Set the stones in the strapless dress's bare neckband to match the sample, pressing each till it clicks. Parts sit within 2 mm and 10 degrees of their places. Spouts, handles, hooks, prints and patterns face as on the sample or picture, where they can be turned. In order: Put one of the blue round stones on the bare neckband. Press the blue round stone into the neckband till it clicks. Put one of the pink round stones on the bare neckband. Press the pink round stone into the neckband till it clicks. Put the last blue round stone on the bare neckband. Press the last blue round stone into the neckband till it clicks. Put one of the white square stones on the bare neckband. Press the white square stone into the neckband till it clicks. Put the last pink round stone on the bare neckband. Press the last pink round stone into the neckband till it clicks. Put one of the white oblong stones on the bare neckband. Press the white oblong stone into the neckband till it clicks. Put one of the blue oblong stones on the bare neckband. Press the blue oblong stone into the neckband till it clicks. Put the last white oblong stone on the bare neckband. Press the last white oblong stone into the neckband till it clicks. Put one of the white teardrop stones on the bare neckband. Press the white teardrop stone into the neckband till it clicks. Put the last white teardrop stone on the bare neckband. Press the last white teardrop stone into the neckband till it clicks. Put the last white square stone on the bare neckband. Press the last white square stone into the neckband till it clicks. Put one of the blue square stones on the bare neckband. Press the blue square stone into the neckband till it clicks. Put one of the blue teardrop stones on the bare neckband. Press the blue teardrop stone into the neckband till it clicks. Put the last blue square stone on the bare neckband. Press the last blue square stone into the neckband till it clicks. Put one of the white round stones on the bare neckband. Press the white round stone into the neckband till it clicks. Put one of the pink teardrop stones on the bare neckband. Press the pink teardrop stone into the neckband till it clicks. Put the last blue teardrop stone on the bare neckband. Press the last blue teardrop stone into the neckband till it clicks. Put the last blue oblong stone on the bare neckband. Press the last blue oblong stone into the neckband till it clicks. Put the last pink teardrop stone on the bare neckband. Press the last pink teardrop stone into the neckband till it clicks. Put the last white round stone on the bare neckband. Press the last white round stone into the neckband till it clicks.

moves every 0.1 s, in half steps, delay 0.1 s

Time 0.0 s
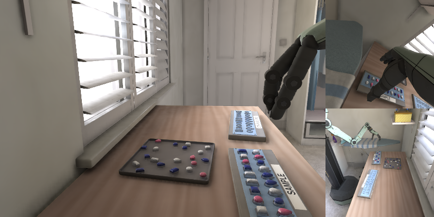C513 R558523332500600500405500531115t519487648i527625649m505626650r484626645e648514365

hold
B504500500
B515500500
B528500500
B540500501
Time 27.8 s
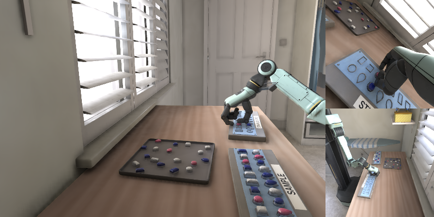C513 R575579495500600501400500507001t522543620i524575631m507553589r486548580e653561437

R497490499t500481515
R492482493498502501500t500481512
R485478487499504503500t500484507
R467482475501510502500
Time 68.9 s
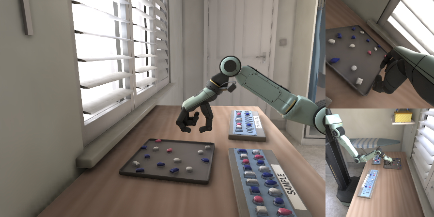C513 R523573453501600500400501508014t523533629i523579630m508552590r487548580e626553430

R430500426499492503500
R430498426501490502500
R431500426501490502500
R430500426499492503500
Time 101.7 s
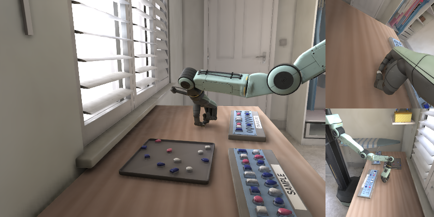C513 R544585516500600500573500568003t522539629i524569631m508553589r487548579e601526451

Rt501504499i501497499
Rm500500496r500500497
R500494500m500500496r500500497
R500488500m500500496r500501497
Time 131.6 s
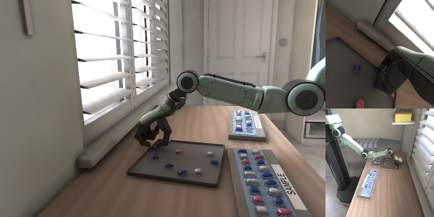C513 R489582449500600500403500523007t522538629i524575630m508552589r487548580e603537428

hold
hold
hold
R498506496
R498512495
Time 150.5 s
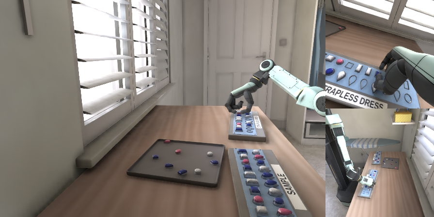C513 R589576529488594468407500537006t522538629i524575631m508552588r487549579e654550464

R494500501516500493500t500501499i500497499
R490500498526500490500t501509496i501490495m500500498r500500498
R490498498530500489500t500501500i500499500m500500501r500500501
R490500498530500489500t500502499i500497499m500501500r499500500
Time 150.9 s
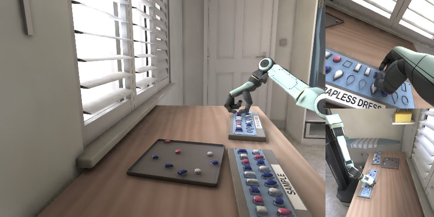C513 R587576530493598482407500537000t523543627i525568628m508552588r487549578e653552461

R488500499528500489500t501507497i501493497m500500498r500500498
R493512499520500491500t500499501i500502501m500500501r500500501
R497526499511500495500r500500501
R504538498t499495503
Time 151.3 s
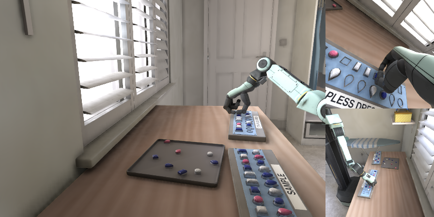C513 R586578530500600500407500537000t523546625i525569629m508552589r487549579e652555454

R507548497t499494504
R505550498t499493507
R502548499t499491509
Rt499488512
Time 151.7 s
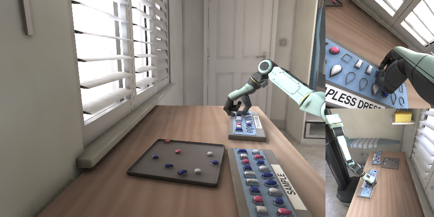C513 R587579530500600502407499537000t523549620i525571630m508552590r486549580e652555452

Rt499487513
Rt498485514
R500530500t498477515i499505500
R500500500t498473516i499506500
R501484493496498500500t498473514
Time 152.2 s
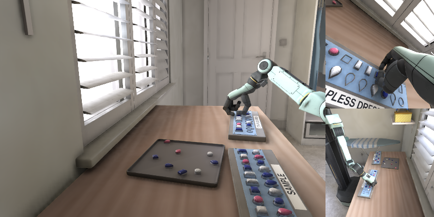C513 R586578530500600501407499537000t522546624i524574630m508552590r486549580e652555453

R501480482498494501500t499477509
R492482467498488501500
R479482453498482501500t501507496
R470490439500474500500t501514493
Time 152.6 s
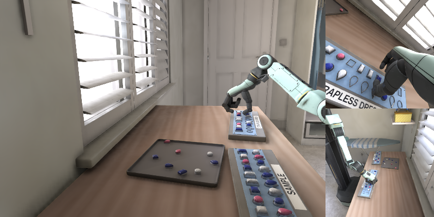C513 R585573525500600500405500531025t521520636i524577630m508552590r486549580e651555453

R464498424500468500500
R461500414498466501500t501507496
R460500411498466501500t500503499
R461500412498464501500
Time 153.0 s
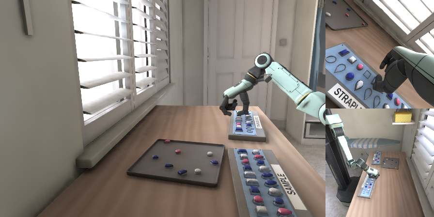C513 R577573508500600500400500507011t522535629i524577630m508552590r486549580e649556449

R459500413498464501500
R461500412498464501500
R461500412498464501500
R461500412498466501500
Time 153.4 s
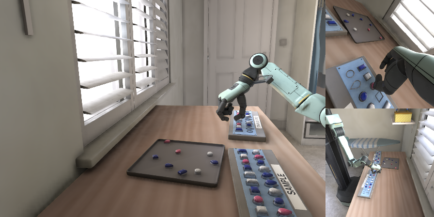C513 R567572486500600501403500477010t522535629i524577630m508552590r486549580e646558443

R460500411497466499500
R459500413497464499500
R459500413498464501500
R461500412498466501500
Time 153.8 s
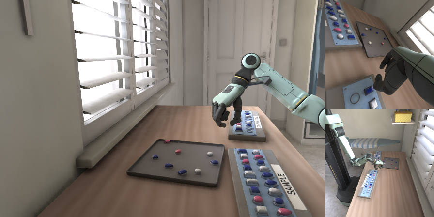C513 R559572469501600500411501454010t522535629i524577630m508552590r486549580e642557440

R461500412498466501500
R461500414498464501500
R460500415498464501500
R459502413498466501500
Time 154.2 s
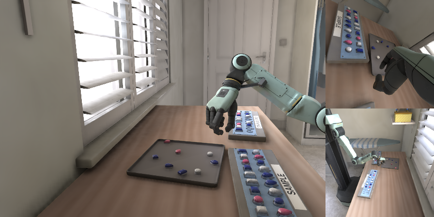C513 R551573450501600500427500432010t522535629i524577630m508552590r486549580e635556436

R461502412498466501500
R461506414500466500500
R462512416500466500500
R466516425498470501500
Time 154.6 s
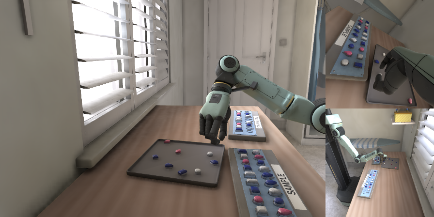C513 R542574430501600501447501415010t522535629i524577630m508552590r486549580e627553432

R473520440499476503500
R480524456499482503500
R488530473498488501500
R492524486
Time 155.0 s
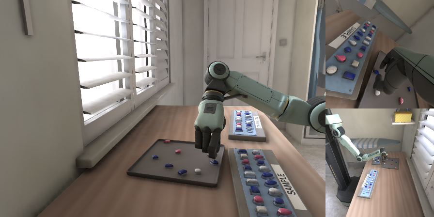C513 R536580418501600500463501407010t522535629i524577630m508552590r486549580e620550427

R496512495
hold
hold
hold
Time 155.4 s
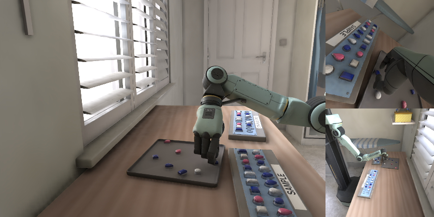C513 R536581417500600500463500407010t522535629i524577630m508552590r486549580e621551427

R503506497t500502500i500497500
R504512494t500504500i500495500
R503512497
R502508499t500503500i501495500
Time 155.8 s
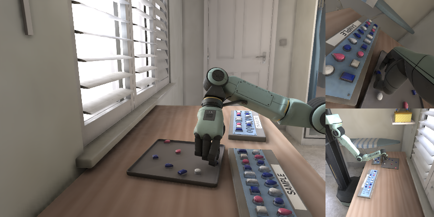C513 R536583416500600500463500407006t522538629i524574631m508552590r486549580e621551426

Ri501495500
Rt500502500i501495500
Rt500499500i500495500
Rt500500499i500499499m500500499
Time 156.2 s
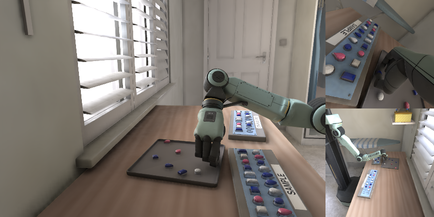C513 R536583416500600500463500407002t522539629i525569631m508552590r486549580e622551426

R500502500t500502498i500498498m500500497r500500497
Rm500499496r500500496
Rt501505499i501497499m500500496
Rm500500496r500500497
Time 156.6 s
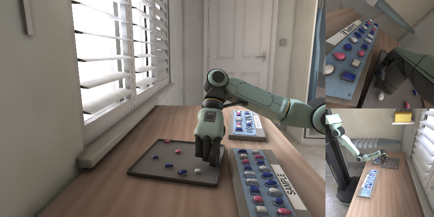C513 R536584416500600500463500407002t522539629i524569630m508552586r486549576e622551426

R500498500m500500496r500500497
R500494500m500500496r500500497
R500488500
R500484500i500496498m500501498r500501498
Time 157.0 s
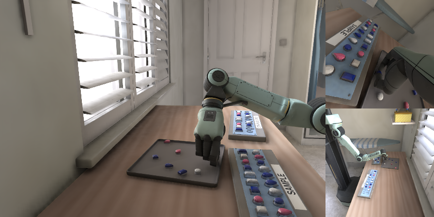C513 R536582416500600500463500407002t522540629i525569631m508552581r486549573e622551426

R500480500
R502474505500504500500
R507468510500508500500
R513468518500516500500
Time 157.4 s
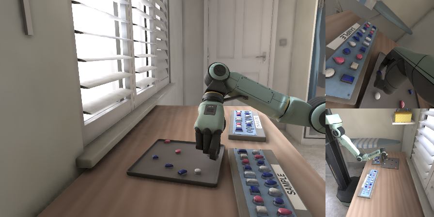C513 R536578417500600500461500408002t522539629i524569631m508553580r486550572e621551427

R517474528500522500500
R520484535500530500500
R524492539500534500500
R528496542499536498500
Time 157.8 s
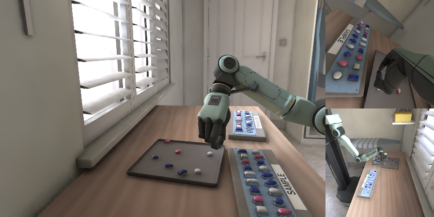C513 R540573423500600500444500417002t522539629i524569631m508553580r486550572e625553428

R528498542500538500500
R526502543500538500500
R525502541502536499500
R525500541502536499500
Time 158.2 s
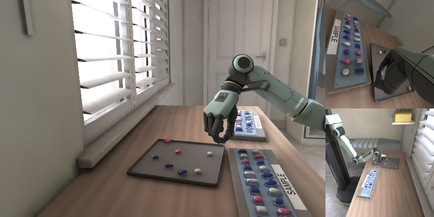C513 R546573433500600499423499436002t522539629i524569631m508553580r486550572e635557428

R526500543502538499500
R528500542500538500500
R528500542500536500500
R525500541502536499500
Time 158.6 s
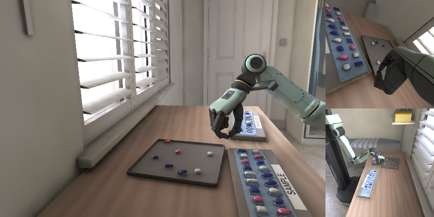C513 R552572442500600499408499461002t522539629i524569631m508553580r486550572e643560427

R525502541502536499500
R525500541500536500500
R526500543500538500500
R528500542502538499500
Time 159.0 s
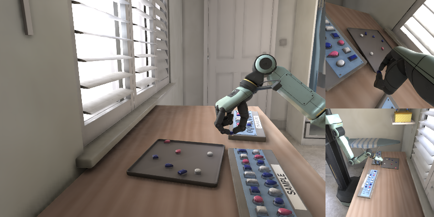C513 R559572453499600499400499492002t522539629i524569631m508553580r486550572e651563425

R528500542502536499500
R525500541502536499500
R525502541501536497500
R526500543502538499500
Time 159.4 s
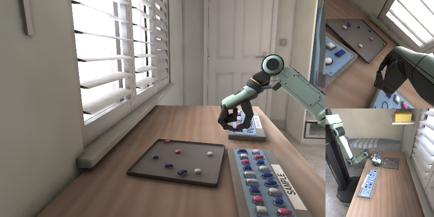C513 R564573461500600500401500516002t522539629i524569631m508553580r486550572e655563424

R526500543502538499500
R527500540500536500500
R527500540500536500500
R526500543502538499500
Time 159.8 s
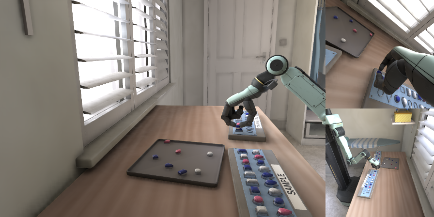C513 R570572471500600499410500544002t522539629i524569631m508553580r486550572e658564423

R526500543502538499500
R525500541502536499500
R527500540501536497500
R528500542501538497500
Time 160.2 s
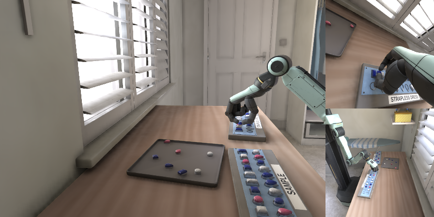C513 R576573480500600500426500567002t522539629i524569631m508553580r486550572e659564422

R526500543500538500500
R525500541500536500500
R525500541502536499500
R525500541502536499500
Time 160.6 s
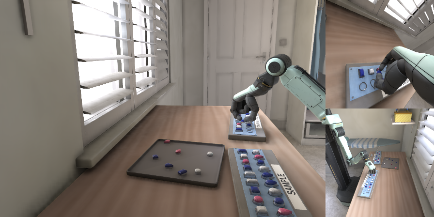C513 R582573489500600499448501586002t522539629i524569631m508553580r486550572e658564424

R526500543502538499500
R526500543501538497500
R525500541501536497500
R524500539502536499500
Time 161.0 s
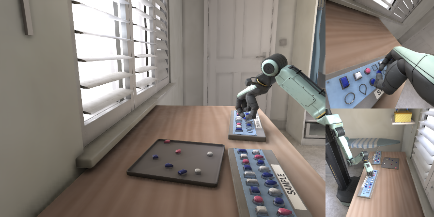C513 R588573499500600499475501597002t522539629i524569631m508553580r486550572e656563426

R524500538500534500500
R521502532500528500500
R516506526502522499500
R510514517502516499500
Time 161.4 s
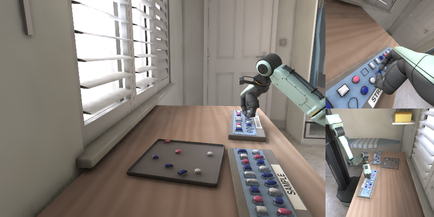C513 R592573507500600500499500600002t522539629i524569631m508553580r486550572e653562430

R507518510500510500500
R504512505
hold
hold
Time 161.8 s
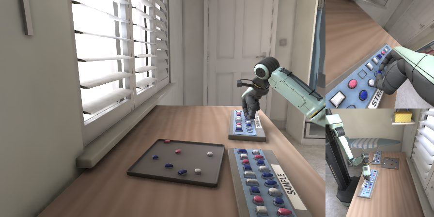C513 R594576509500600500505500600002t522539629i524569631m508553580r486550572e653562430

R500510500t500503499i501497499
R500518500t500501500i500499500
Rt500499500i500501500
R500500500
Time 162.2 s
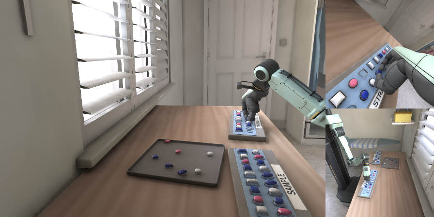C513 R594578509500600500505500600002t522539629i524569631m508553580r486550572e653562429

R504492498t500499500i500502500
R505484498t500498500
R505486498t500499500i499503500m500500503r500499503
Rt500501500m500500506r500499505
